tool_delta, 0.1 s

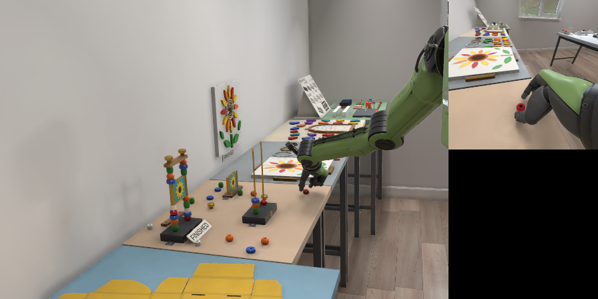R 262 524 1621, -31 87 40, 79 0 61, 19, tips 15 23 124, 16 71 125, 6 43 74, -10 40 66. Base. Camera 554, -1 22 97, 100 6 0

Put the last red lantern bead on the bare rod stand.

R495501510503500495501t500500500i500500500m500500500r500500500 B500500500
